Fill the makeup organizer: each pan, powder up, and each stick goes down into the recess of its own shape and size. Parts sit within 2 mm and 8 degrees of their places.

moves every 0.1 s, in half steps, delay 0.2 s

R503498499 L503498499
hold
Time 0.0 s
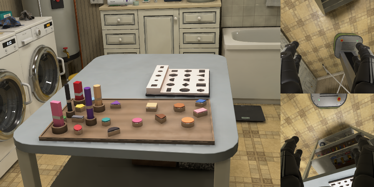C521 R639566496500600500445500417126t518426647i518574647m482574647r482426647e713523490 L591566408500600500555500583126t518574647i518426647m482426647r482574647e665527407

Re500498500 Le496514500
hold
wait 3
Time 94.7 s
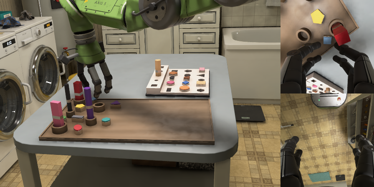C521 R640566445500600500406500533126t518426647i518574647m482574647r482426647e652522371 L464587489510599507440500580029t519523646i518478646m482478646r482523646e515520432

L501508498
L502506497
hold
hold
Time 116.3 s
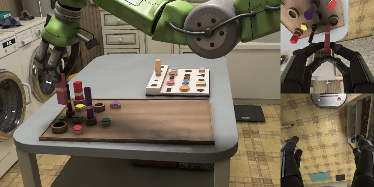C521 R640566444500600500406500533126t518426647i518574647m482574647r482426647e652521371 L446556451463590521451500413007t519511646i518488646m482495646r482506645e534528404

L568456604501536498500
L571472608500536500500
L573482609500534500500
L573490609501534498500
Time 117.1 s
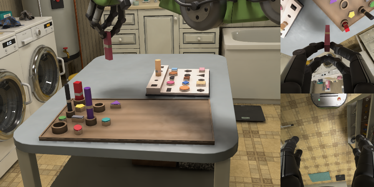C521 R640566445500600500406500533126t518426647i518574647m482574647r482426647e652521371 L475543495477591534417499445007t519511646i518488646m482495646r482506645e535519419

L574508607502526501500
L575516605502528501500
L574528602503532499500
L572538599503538499500
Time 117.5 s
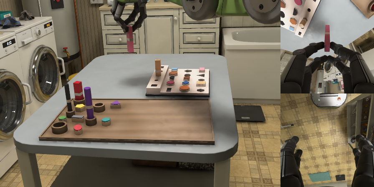C521 R640566445500600500406500533126t518426647i518574647m482574647r482426647e652521371 L490545518483591538408499462007t519511646i518488646m482495646r482506645e537516430

L569550595503542499500
L567558591503546499500
L561560581503544499500
L551556567502540501500
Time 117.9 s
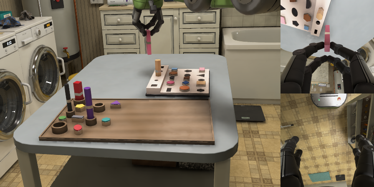C521 R640566445500600500406500533126t518426647i518574647m482574647r482426647e652521370 L505554539495591541401500488007t519511647i518488646m482495646r482506645e538514442

L539548549502530501500
L525536532504520500500
L514522515504512500500
L503508502
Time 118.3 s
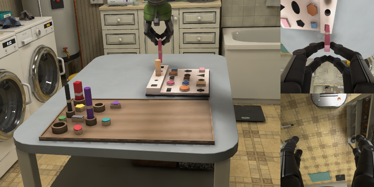C521 R640566445500600500406500533126t518426647i518574647m482574647r482426647e652521370 L514564552505591541401500512007t519511647i518488646m482495646r482506645e538510454

hold
hold
hold
hold
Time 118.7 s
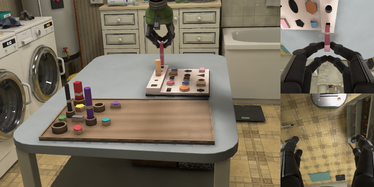C521 R640566445500600500406500533126t518426647i518574647m482574647r482426647e652521370 L516567554508591542402500518007t519511647i518488646m482495646r482506645e538510455

hold
hold
L500498496
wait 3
L512502500495502516500
L521508501491504530500
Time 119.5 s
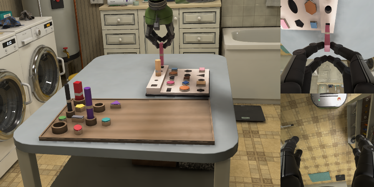C521 R640566445500600500406500533126t518426647i518574647m482574647r482426647e652521370 L516568554507590542402500518007t519511647i518488646m482495646r482506645e538510455

L522510502491504530500
L518508501494502522500
L511502502
L507500500
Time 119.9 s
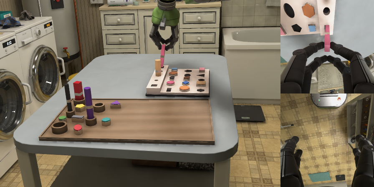C521 R640566445500600500406500533126t518426647i518574647m482574647r482426647e652521370 L518570555493593537403485520007t519511647i518488646m482495646r482506645e543511456

L504500498
L504500498
L504500498
L501500498501500498500
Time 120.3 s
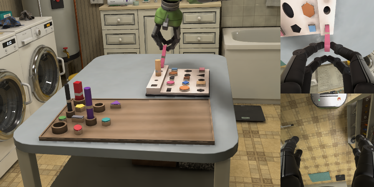C521 R640566445500600500406500533126t518426647i518574647m482574647r482426647e652521370 L520571555490593537404482521007t519511647i518488646m482495646r482506645e545511457

L494500494504500489500
L485498491505500480500
L486498492505500484500
hold
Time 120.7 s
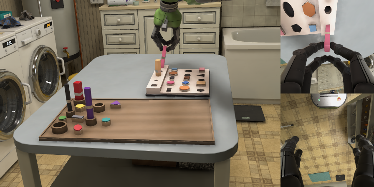C521 R640566445500600500406500533126t518426647i518574647m482574647r482426647e652521370 L519571555495592538403487520007t519511647i518488646m482495646r482506645e544511457

L501498498501500498500
hold
L502496497
hold
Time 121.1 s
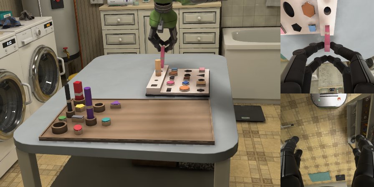C521 R640566445500600500406500533126t518426647i518574647m482574647r482426647e652521370 L518571555500592539402492520007t519511647i518488646m482495646r482506645e541511456

L500498496501500498500
L492506493503500490500
L486514492504500481500
L487516495504500486500
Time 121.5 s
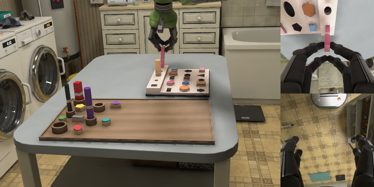C521 R640566445500600500406500533126t518426647i518574647m482574647r482426647e652521370 L518571555500592540402492520007t519511647i518488646m482495646r482506645e541511456

L495510497
L502508497
hold
hold
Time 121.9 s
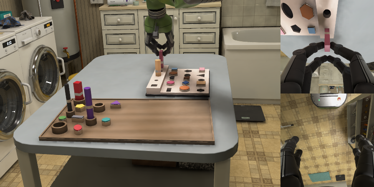C521 R640566445500600500406500533126t518426647i518574647m482574647r482426647e652521370 L515575554508591541402500520007t519511647i518488646m482495646r482506645e537511456

hold
Lt500492497i500511496m500509496r500491496
Lt500497499i500504499m500503499r500497499
Lt500501500i500499500m500499500r500501500
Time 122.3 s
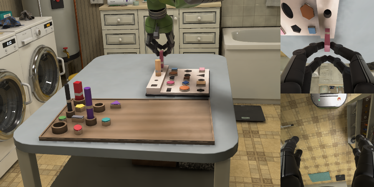C521 R640566445500600500406500533126t518426647i518574647m482574647r482426647e652521370 L516575554508591542402500520007t519511647i518488646m482495646r482506645e537511456

Lt500501500i500499500m500499500r500501500
L502498497t500502500i500498500m500498500r500502500
Lt500502500i500498500m500498500r500502500
Lt500506500i500495500m500493500r500507500
Lt500507499i500493499m500488500r500510500
Lt500505500i500496500r500509501
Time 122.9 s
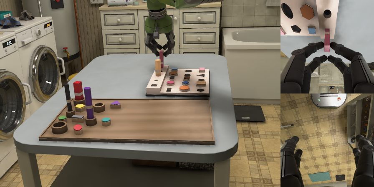C521 R640566445500600500406500533126t518426647i518574647m482574647r482426647e652521370 L516575554508591541402500520012t519514647i518485647m482493646r482509646e537511456

Li500498500m500493501r500506501
hold
Lm500498500r500502500
hold
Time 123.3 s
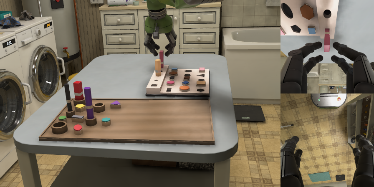C521 R640566445500600500406500533126t518426647i518574647m482574647r482426647e652521370 L516575554508591541402500520024t519520647i518480647m482482646r482519647e537511456

L502496497m500499500
L500492496
L500476493500498500500
L500460484500496500500
L498444457498490499500
L492438423496484500500e513530443
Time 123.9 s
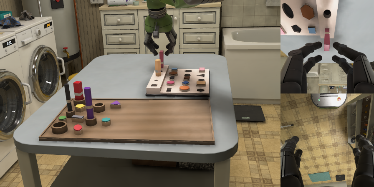C521 R640566445500600500406500533126t518426647i518574647m482574647r482426647e652521370 L516574554508591541402500520024t519520647i518480647m482479647r482520647e537511455

L483444396495476501500e512542430
Re500506504 L476460381493472500500e513540424
Re500510504 L467474376491470499500e510530420
L460482376491468499500
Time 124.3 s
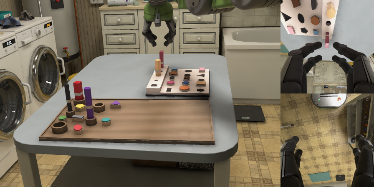C521 R640566445500600500406500533126t518426647i518574647m482574647r482426647e652521370 L514562541503591541400499508024t519520647i518480647m482479647r482520647e540518444

L453488376492468498500
L448494376490468497500
L444494380490468497500
L440494382489466498500
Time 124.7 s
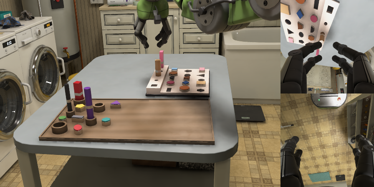C521 R640566445500600500406500533126t518426647i518574647m482574647r482426647e652522371 L507558518495593537401499489024t519520647i518480647m482479647r482520647e543524427

L433494386492466498500
L429496388492468498500
L426500390490468497500
L422502393490468497500
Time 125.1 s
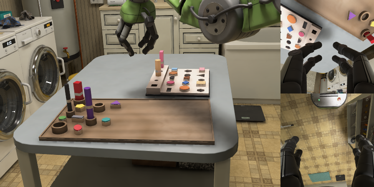C521 R640566445500600500406500533126t518426647i518574647m482574647r482426647e652522371 L493557491489595530407500463024t519520647i518480647m482479647r482520647e543525415

L417508397492468498500
L416514403495470497500
L424518417495474497500
L435522433495478497500
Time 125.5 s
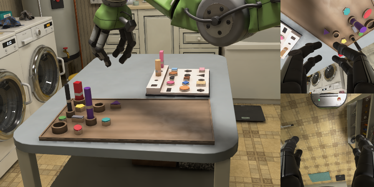C521 R640566445500600500406500533126t518426647i518574647m482574647r482426647e652522371 L476558469485596522418500443024t519520647i518480647m482479647r482520647e541524408

L454522456496484500500
L471520474497490501500
L488512486
hold
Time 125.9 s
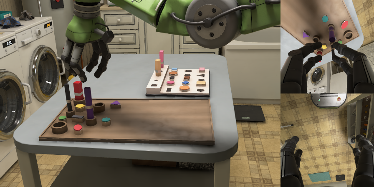C521 R640566445500600500406500533126t518426647i518574647m482574647r482426647e652522371 L463562455485597517427501431024t519520647i518480647m482479647r482520647e535524407

hold
hold
L501506498
L501514498
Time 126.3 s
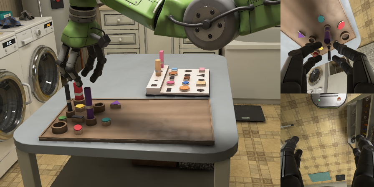C521 R640566445500600500406500533126t518426647i518574647m482574647r482426647e652522371 L461564454484597516429500430024t519520647i518480647m482479647r482520647e535525406

L501518498
L501518498
L501518498
L502516497
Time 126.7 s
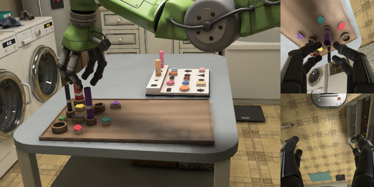C521 R640566445500600500406500533126t518426647i518574647m482574647r482426647e652522371 L461566454484597516429500430024t519520647i518480647m482479647r482520647e535526406

L502510497
L502508497
hold
hold
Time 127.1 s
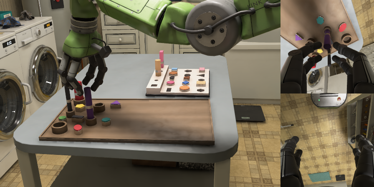C521 R640566445500600500406500533126t518426647i518574647m482574647r482426647e652522371 L461570454484597516429500430024t519520647i518480647m482479647r482520647e535527406

hold
Lt500494500i500505500m500505500r500495500
hold
Lt500494500i500505500m500505500r500495500
Lt500494500i500505500m500505500r500495500
